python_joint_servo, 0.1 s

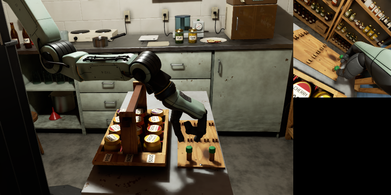R joints 7 27 70 17 -64 -28, 747 -9 92, -1 0 -100, 95 32 -1, 14, tips 20 33 149, 20 80 150, 8 52 90, -13 48 80. Torso joints 749. Base. Camera 952 -715 531, -40 83 -38, 91 42 -5
arm.servo_j([0.118, 0.476, 1.213, 0.291, -1.118, -0.492])
arm.gripper.move(0.014)
arm.move_thumb(0.020, 0.033, 0.149)
arm.move_index(0.020, 0.080, 0.150)
arm.move_middle(0.008, 0.052, 0.090)
arm.move_ring(-0.013, 0.048, 0.080)
torso.move(0.749)
base.move(0.000, 0.000, 0.000)

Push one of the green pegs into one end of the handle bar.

arm.servo_j([0.118, 0.474, 1.208, 0.292, -1.107, -0.495])
arm.gripper.move(0.015)
arm.move_thumb(0.020, 0.032, 0.149)
arm.move_index(0.021, 0.081, 0.150)
arm.move_middle(0.008, 0.053, 0.089)
